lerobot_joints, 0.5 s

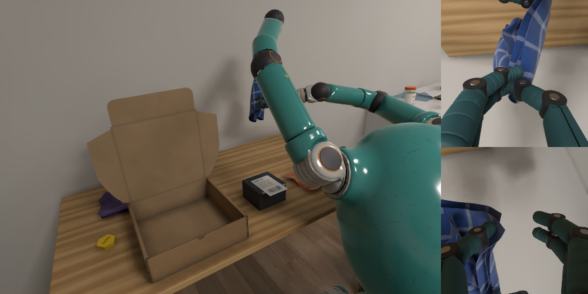R joints 121 44 -58 110 45 -42 -4, 532 184 1106, 49 86 -17, -70 50 52, 46, tips 0 -32 146, 12 31 147, -12 31 147. L joints 170 45 -110 50 -62 98 126, 618 136 1195, 37 7 -93, -5 100 6, 0, tips 0 -5 141, 12 3 144, -12 -6 146. Torso joints 324. Base. Camera -398 628 1362, 89 -25 -39, -30 -95 -9
{"right_j1.pos": 120.7, "right_j2.pos": 44.4, "right_j3.pos": -58.2, "right_j4.pos": 110.2, "right_j5.pos": 44.8, "right_j6.pos": -42.0, "right_j7.pos": -3.6, "right_grip.pos": 37, "right_thumb_x.pos": 0.0, "right_thumb_y.pos": -32.3, "right_thumb_z.pos": 145.8, "right_index_x.pos": 11.5, "right_index_y.pos": 30.9, "right_index_z.pos": 146.6, "right_middle_x.pos": -11.5, "right_middle_y.pos": 31.0, "right_middle_z.pos": 146.5, "left_j1.pos": 169.8, "left_j2.pos": 45.3, "left_j3.pos": -109.7, "left_j4.pos": 50.1, "left_j5.pos": -62.2, "left_j6.pos": 97.8, "left_j7.pos": 125.7, "left_grip.pos": 0, "left_thumb_x.pos": 0.0, "left_thumb_y.pos": -4.9, "left_thumb_z.pos": 141.5, "left_index_x.pos": 11.5, "left_index_y.pos": 3.1, "left_index_z.pos": 144.2, "left_middle_x.pos": -11.5, "left_middle_y.pos": -5.9, "left_middle_z.pos": 146.1, "t1.pos": 323.7, "forward.pos": 0.0, "left.pos": 0.0, "turn_left.pos": 0.0}

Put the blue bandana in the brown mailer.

{"right_j1.pos": 119.7, "right_j2.pos": 49.6, "right_j3.pos": -56.1, "right_j4.pos": 116.5, "right_j5.pos": 46.7, "right_j6.pos": -43.5, "right_j7.pos": -2.7, "right_grip.pos": 37, "right_thumb_x.pos": 0.0, "right_thumb_y.pos": -32.7, "right_thumb_z.pos": 145.5, "right_index_x.pos": 11.5, "right_index_y.pos": 31.1, "right_index_z.pos": 146.6, "right_middle_x.pos": -11.5, "right_middle_y.pos": 30.9, "right_middle_z.pos": 146.6, "left_j1.pos": 169.8, "left_j2.pos": 45.4, "left_j3.pos": -109.7, "left_j4.pos": 50.1, "left_j5.pos": -62.2, "left_j6.pos": 97.8, "left_j7.pos": 125.7, "left_grip.pos": 0, "left_thumb_x.pos": 0.0, "left_thumb_y.pos": -23.8, "left_thumb_z.pos": 127.8, "left_index_x.pos": 11.5, "left_index_y.pos": 20.2, "left_index_z.pos": 133.8, "left_middle_x.pos": -11.5, "left_middle_y.pos": 13.3, "left_middle_z.pos": 135.3, "t1.pos": 323.7, "forward.pos": 0.0, "left.pos": 0.0, "turn_left.pos": 0.0}
